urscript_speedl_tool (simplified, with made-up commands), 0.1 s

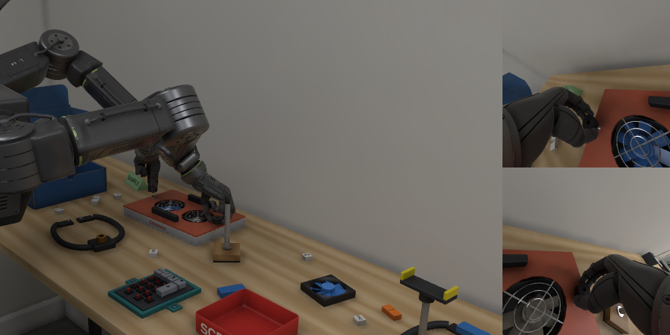R -67 585 1386, 0 100 0, 100 0 -4, 20, tips 13 23 105, 20 56 105, 5 56 106, -8 34 55, -18 32 49. L -244 566 1544, 0 100 0, 20 0 -98, 19, tips 13 -23 104, 20 -54 105, 6 -55 105, -9 -36 47, -18 -35 43. Base. Camera 629, 1 31 95, 100 -3 0

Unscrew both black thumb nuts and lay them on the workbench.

right: speedl(in_tool([-0.002, -0.006, 0.001, 0.08, -0.03, -1.77]), a=5)
right: rq_move(239)
right: set_thumb([0.002, 0.010, -0.002])
right: set_index([0.000, 0.000, 0.000])
right: set_middle([0.000, 0.000, 0.000])
right: set_ring([0.000, 0.000, 0.000])
right: set_little([0.000, 0.000, 0.000])
left: speedl(in_tool([0.000, 0.000, 0.000, 0.00, 0.00, 0.00]), a=5)
left: rq_move(244)
left: set_thumb([0.000, 0.000, 0.000])
left: set_index([0.000, 0.000, 0.000])
left: set_middle([0.000, 0.000, 0.000])
left: set_ring([0.000, 0.000, 0.000])
left: set_little([0.000, 0.000, 0.000])
set_base([0.000, 0.000, 0.00])
